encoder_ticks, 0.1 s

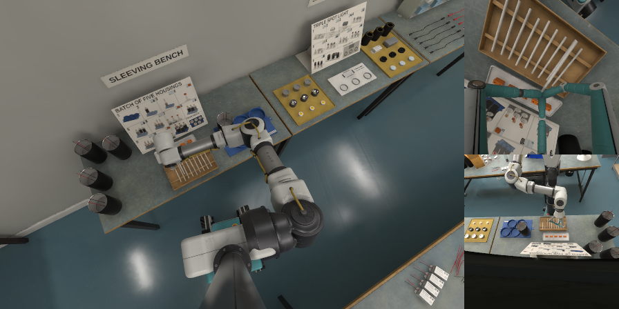R joints 70 3 -99 94 59 -80 -11, 497 182 69, 15 5 -99, -28 96 1, 0, tips 0 -7 166, 5 4 168, -5 4 168. Torso joints 438. Base. Camera 37 -14 1157, 35 -9 -93, -24 -97 0
2840,2083,926,3120,2724,1133,1927,0,0,-7,166,5,4,168,-5,4,168,438,0,0,2048

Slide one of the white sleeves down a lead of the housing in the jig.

2880,2212,924,3290,2628,1134,1958,0,0,-3,165,2,1,165,-1,0,165,438,0,0,2048
